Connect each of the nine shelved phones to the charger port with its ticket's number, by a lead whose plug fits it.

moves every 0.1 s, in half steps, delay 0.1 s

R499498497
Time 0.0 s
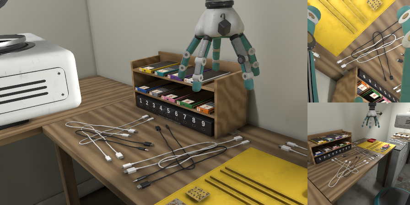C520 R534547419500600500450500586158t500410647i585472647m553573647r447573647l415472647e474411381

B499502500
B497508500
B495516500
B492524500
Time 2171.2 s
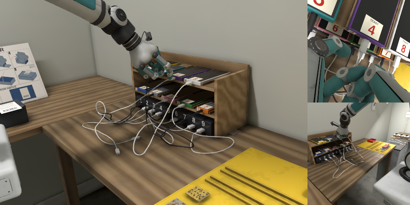C520 R502566500555582517522505403033t500469640i478507590m516523646r514502614l509493616e397476427

R496494495500500504500
hold
R499498497500500500500t500501499
hold
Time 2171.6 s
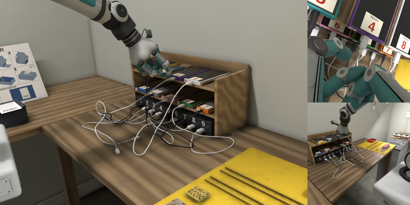C520 R501566499553583517522506403032t500470638i478507590m516523646r514502614l509493616e397476426

hold
R491492491500508500500t500500496i512496529m500500492r490495500l494506509
R482486483500516500500t500499495i563479562m503503489r476519517l437485536
R471476477500526500500i626459542r472521517l380469513
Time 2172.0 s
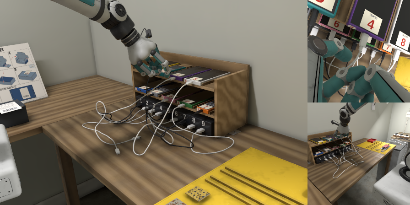C520 R500565498554583514518505402029t500471635i480506600m516522642r511504618l505494622e396475426

R467472473500534500500i621463522m502502493l398472504
R467478473500536500500r487509504l432482479
R471486475502536501500
R472494475503536504500t500499500i513496491l489497492
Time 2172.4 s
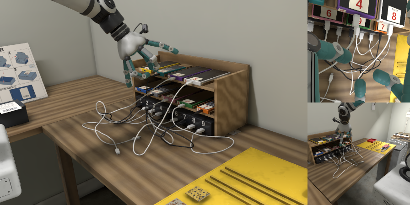C520 R493560492556583499490506401042t500471633i602467637m518524633r484523632l392465634e391474423

R476500477503536506500i509497493l495499495
R478502478504536505500i508497493r499500500
R478504478504536505500r499500500
R477504476504534505500l498499498
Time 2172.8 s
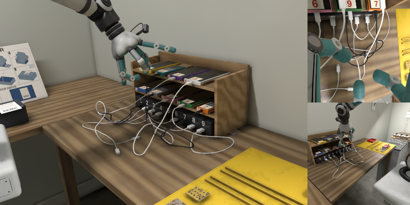C520 R487561487551585487463508408043t500470633i612463630m518524633r483524632l391465632e391474424

R476504477504534505500i501500499l498499498
R476502477505536503500
R478502478505536503500l496499496
R479504477505536503500
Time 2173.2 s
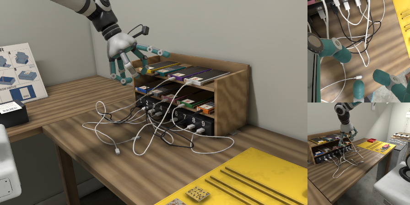C520 R483562483545587479442510419044t500470633i613463629m518524633r482524632l391465633e391474424

R479504477505536503500
R477504476503534502500
R476504477504534500500
R476502477506536501500
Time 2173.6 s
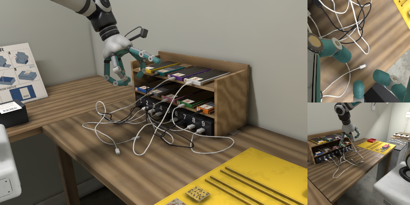C520 R477563478536589471420513441044t500470633i613463629m518524633r482524632l391465632e391474424

R479502477506536501500
R479502477506536501500
R479504477506534501500
R479502477505534498500
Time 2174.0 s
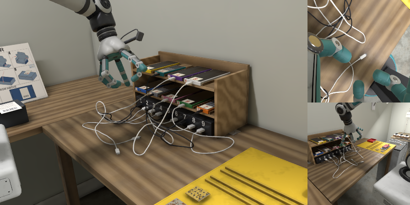C520 R473564473528590467408514462044t500470633i613463629m518524633r482524632l391465632e391474423

R477502476505536498500
R477504476505536498500
R477504476505534498500
R477502476505534498500
